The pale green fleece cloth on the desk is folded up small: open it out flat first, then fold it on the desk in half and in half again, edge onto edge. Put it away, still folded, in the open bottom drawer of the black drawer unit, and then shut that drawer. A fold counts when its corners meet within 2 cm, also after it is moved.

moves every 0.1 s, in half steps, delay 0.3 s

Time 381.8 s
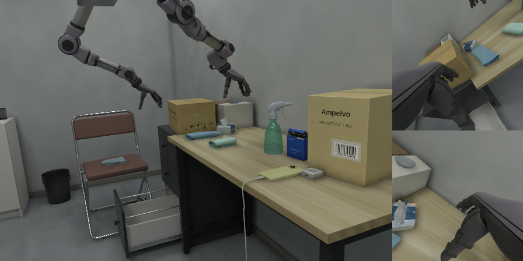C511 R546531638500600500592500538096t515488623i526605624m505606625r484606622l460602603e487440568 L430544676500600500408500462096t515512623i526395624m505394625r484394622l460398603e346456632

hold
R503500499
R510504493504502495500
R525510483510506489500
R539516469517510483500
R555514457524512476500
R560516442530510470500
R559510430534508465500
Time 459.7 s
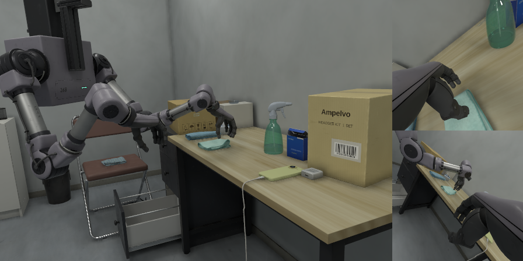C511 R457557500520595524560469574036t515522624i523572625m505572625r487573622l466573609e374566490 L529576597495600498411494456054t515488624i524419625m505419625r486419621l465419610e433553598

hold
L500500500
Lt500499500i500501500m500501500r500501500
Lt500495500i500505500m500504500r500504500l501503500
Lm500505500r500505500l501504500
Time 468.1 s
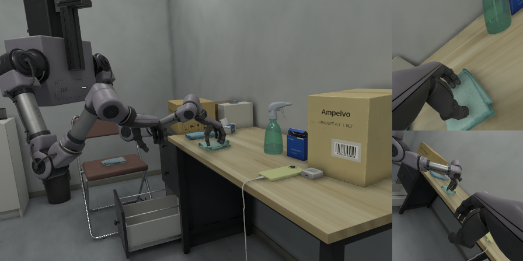C511 R457557500520595524560469574036t515522624i523572625m505572625r487573622l466573609e374566490 L516583599501600500410501457052t515488624i523421625m505421625r486421622l465420610e418563599

Lt500495500i500504500m500504501r500505500l501503500
Li500504500m500504501r500505500l501503500
Lt501495500i500504500m500505500r500505500l501503500
Lt501495500i500504500m500505500r500505500l501504500
Lt501495500i500504500m500505500r500505500
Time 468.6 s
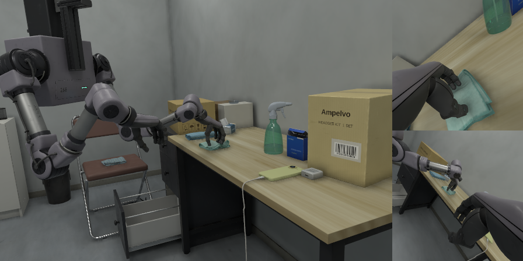C511 R458557500520595524560469574036t515522624i523572625m505572625r487573622l466573609e374566490 L516583599501600500410501457044t514484624i523425625m505425625r487427622l466424610e418563599

Lt500495500i500504500m500505500r500505500l501504500
Lt500494500i500504500m500505500r500505500l501504500
Lt500494500i500504500m500505500r500505500l501505500
Lt500494500i500504500m500505500r500505500l501505500
Lt501493500i500505500m500505500r500506500l501506500
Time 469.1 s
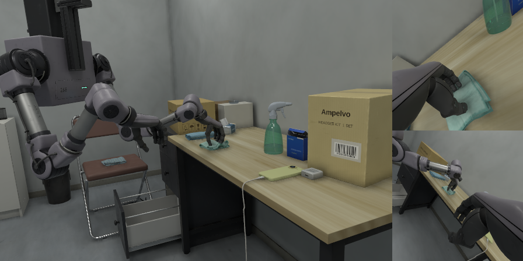C511 R458557500520595524560469574036t515522624i523572625m505572625r487573622l466573609e374566490 L516583599501600500410501457035t515480625i523429625m505431625r488435622l467430610e418563599

Lt501493499m500505500r501506500l501506500
Lt501492499i500505500m500505500r501506500l501506500
Lt500492499i499505500m500505500r501506500l501507500
Li499506500m500505500r501506499l501507500
Lt500499500i499506500m500506500r501507499l501507499
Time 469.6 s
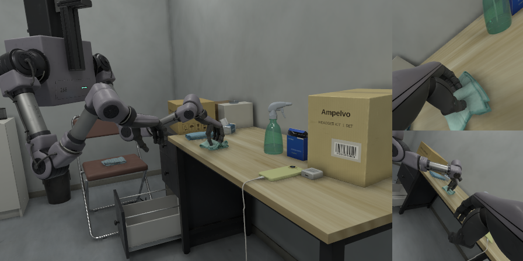C511 R458557500520595524560469574036t515522624i523572625m505572625r487573622l466573609e374566490 L516583599501600500410501457025t515475625i522434625m505436625r488442622l469438610e418563599

Li499507499m500506499r501507499l501507499
Li499508499m500507499l501506500
Li499508499m500507499
Li499507499
Lt501492499i500504499m500502499r500498500l500498500
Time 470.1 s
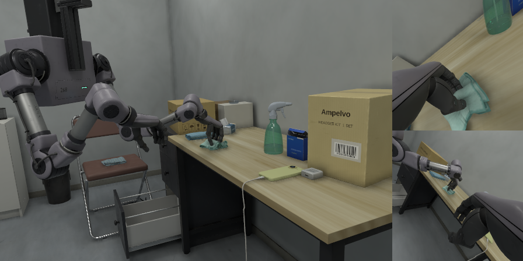C511 R458557500520595524560469574036t515522624i523572625m505572625r487573622l466573609e374566490 L517583599501600500410501457020t515475625i522438626m505441626r489450622l471448609e418563600

Lt501485497i499506497m500503498r500498500
Lt502480496i499509497m500504498l500498500
Lt502479495i499510497m500505498
hold
Lm500506498r500502499l500501500
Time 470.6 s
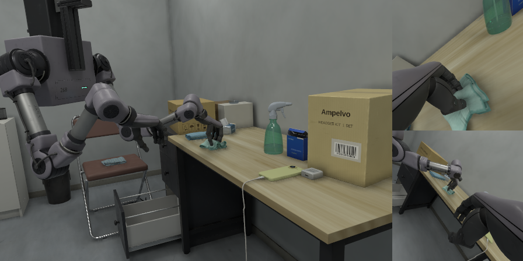C511 R458557500520595524560469574036t515522624i523572625m505572625r487573622l466573609e374566490 L516583599501600500410501457015t515473625i521443626m505444626r489450622l471449610e418563600

Lt502482495i499510497m500507498
hold
Lr500502500l500501500
Li499510496r500503500
Lt502481494
Lm500507497
hold
Lt502481495
hold
hold
hold
Ll500501500
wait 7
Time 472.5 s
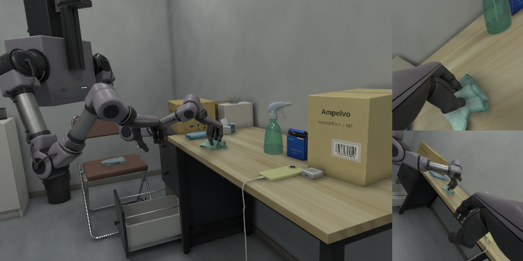C511 R458557500520595524560469574036t515522624i523572625m505572625r487573622l466573609e374566490 L516583599501600500410501457012t515471625i521444626m505445626r489450623l472451610e418563599

L492496498
L492476498
L496452498
L498434499
L487434500500502500500
L471444502500506500500
L455464501500520500500
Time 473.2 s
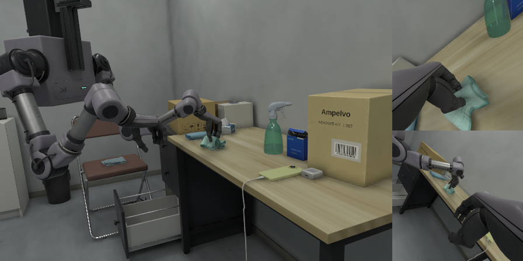C511 R457557499520595524560469574036t515522624i523572625m505572625r487573622l466573609e374566490 L515576599500600500410500457011t515471625i521444626m505445626r489450623l472451610e419562599

L448484502502532501500
L441496503501538503500
L435502503499538502500
L428504502500538500500
L427506501500538500500
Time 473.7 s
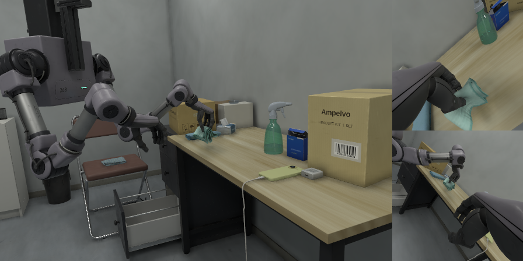C511 R457557499520595524560469574036t515522624i523572625m505572625r487573622l466573609e374566490 L505566599500600501404500473011t515470625i521444626m505445626r489451623l472451610e417563598

L427508501499540502500
L426508503499540502500
L426508503499540502500
L428508502499538502500
L442506502499530502500
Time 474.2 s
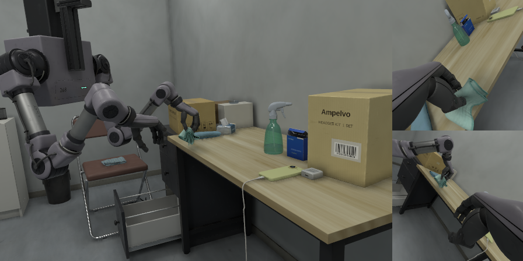C511 R457557499520595524560469574036t515522624i523572625m505572625r487573622l466573609e374566490 L486567600500600501400500508011t516470625i521444626m505445626r489451622l472451610e402569604

L455506501499524502500
L476504500
hold
hold
L502500501
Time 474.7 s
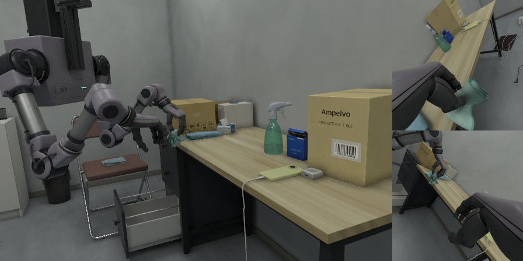C511 R457557500520595524560469574036t515522624i523572625m505572625r487573622l466573609e374566490 L471569600500600501407500535010t517470625i521444626m505445626r489451622l472451610e389572615

L501500503500502500500
hold
L500500500
hold
hold
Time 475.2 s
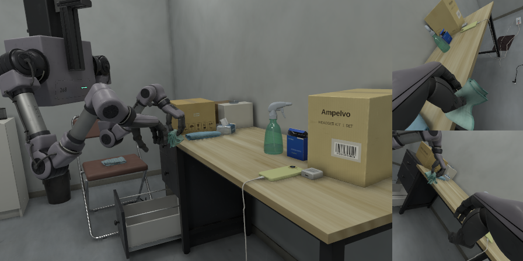C511 R457557500520595524560469574036t515522624i523572625m505572625r487573622l466573609e374566490 L471569600500600501407500536010t517470625i521444626m505445626r489451622l472451610e389572616

B500500501
B498503508
B495509520
B491517535
B487523549
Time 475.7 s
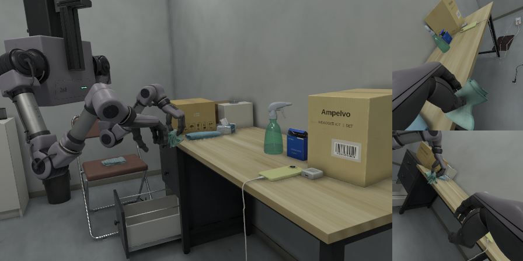C511 R457557500520595524560469574036t515522624i523572625m505572625r487573622l466573609e374566490 L471569600500600501407500536010t517470625i521444626m505445626r489451622l472451610e389572617

B484527560
B482530567
B480532572
Li499511496 B480533574
B480532572
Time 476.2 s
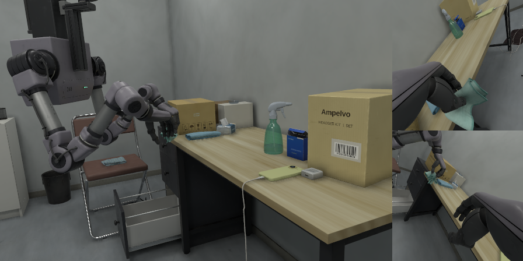C511 R464557530516595527547469583036t515522624i523572625m505572625r487573622l466573609e382566504 L460569631500600500402500520011t516470625i521444626m505445626r489451622l472451610e378572631

Lt501481494 B481531569
B484527561
Lr500502499 B487522550
B490517538
B494510523
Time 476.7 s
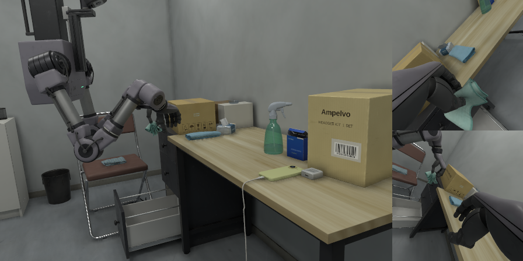C511 R463557578508595530524469592036t515522624i523572625m505572625r487573622l466573609e391566533 L433569675500600500400500494011t515470625i521444626m505445626r489451623l472451610e354572655

hold
hold
hold
hold
hold
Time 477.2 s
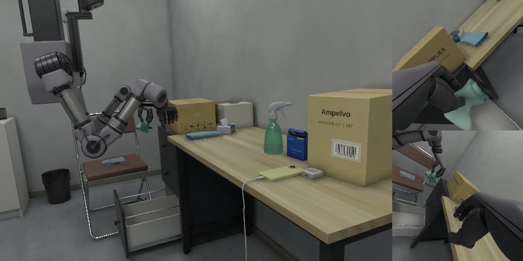C511 R459557596505595531514469594036t515522624i523572625m505572625r487573622l466573609e393566546 L420569690500600500401500484011t514470625i521444626m505445626r489451622l472451610e341572663

hold
hold
hold
R500502500 L500502500
R500508500e500508500 L500508500e500508500
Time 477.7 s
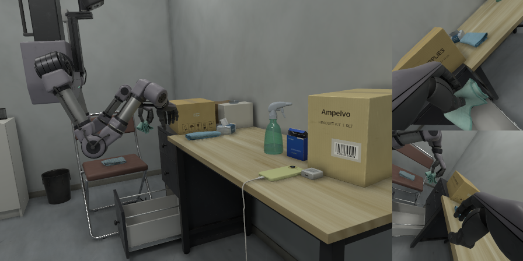C511 R460557595505595531515469594036t515522624i523572625m505572625r487573622l466573609e393566546 L421569689499600500401500485011t514470625i521444626m505445626r489451622l472451610e342572662

R500516500e500518500 L500516500e500518500
R500524500e502526501 L500524500e502526501
R500532500e500534500 L500532500e502534501
R500540500e500540500 L500540500e500540500
R500546500e497544501 L500546500e496542498
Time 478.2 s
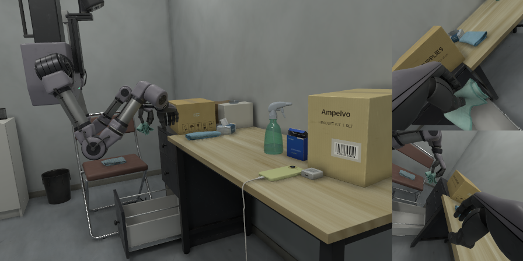C511 R460560595505595531515469594036t515522624i523572625m505572625r487573622l466573609e393568546 L421571689499600500401500485011t514470625i521444626m505445626r489451622l472451610e341574662

R500554500e493544501 L500552500e492542498
R500548500e496544500 L500548500e494542499
R500544500e498542499 L500546500e498542499
R500540500e500542500 L500542500e500542500
R500542500e500542500 L500542500e500542500
